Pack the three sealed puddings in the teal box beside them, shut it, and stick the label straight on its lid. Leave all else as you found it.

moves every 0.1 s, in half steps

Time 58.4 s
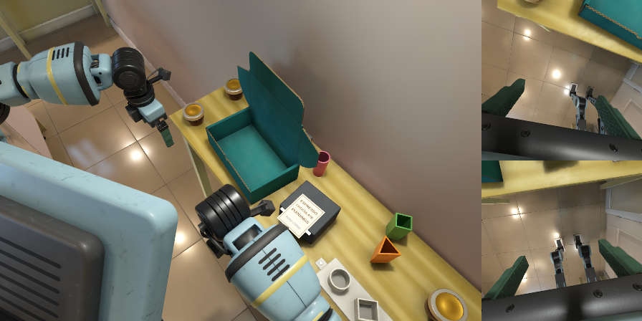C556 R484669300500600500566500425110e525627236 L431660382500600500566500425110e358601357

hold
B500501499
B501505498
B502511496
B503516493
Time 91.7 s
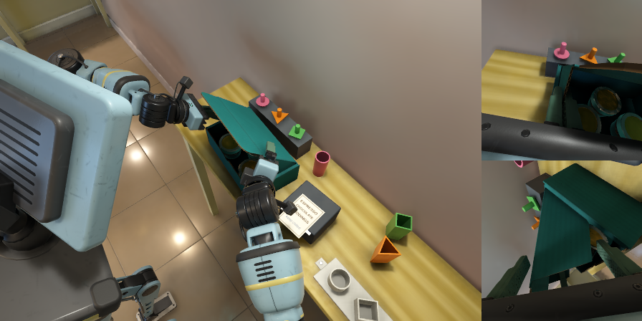C556 R502668359507553585462580454105e506657238 L473671409573554543550500414002e368638425

R501500499500500500468
hold
hold
hold
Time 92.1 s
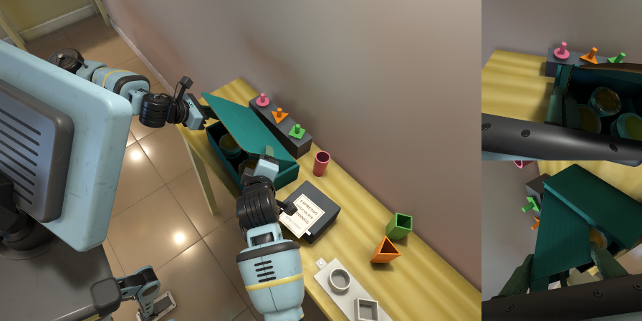C556 R502668359508553585461580454081e506657238 L473671409573554542550500414002e368638425

R500500500
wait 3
L501506499500500503524
hold
hold
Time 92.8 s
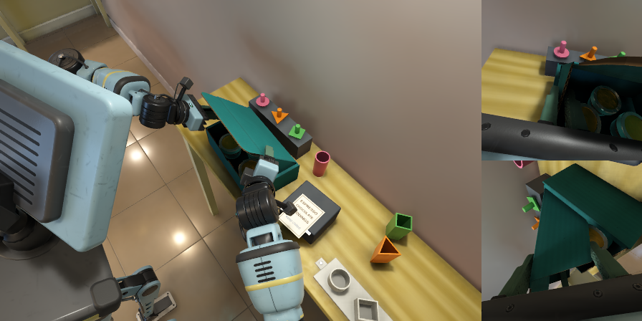C556 R502668359508553585461580454081e506658238 L473672408573554542550500413019e368638425

hold
hold
hold
L490490498501502501500
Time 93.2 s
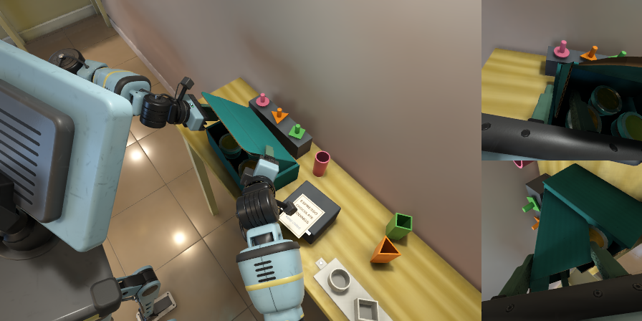C556 R502668359508553585461580454081e506657238 L473672408572555542550501414026e368638425

L473472492503506506500
L461454493507512510500
L457444504511520515500
L464436523515524519500
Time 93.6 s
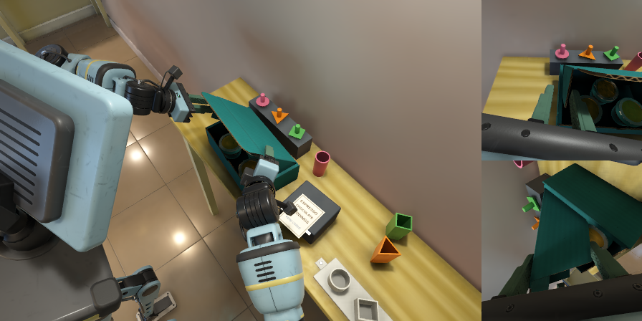C556 R502668359508553585461580454081e506657238 L466663408572558539542509409026e360634425

L476430539515526522500
L497432535515528522500e479468495
L519440515515528522500
L536450494518528522500
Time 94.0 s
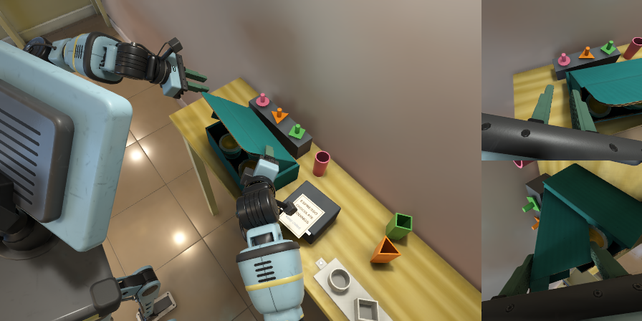C556 R502668359508553585461580454081e506658238 L466647414569566530517526405026e356628424

L540458482516528520500
L539466472516528520500
L538474459516528520500
L539480451516528520500
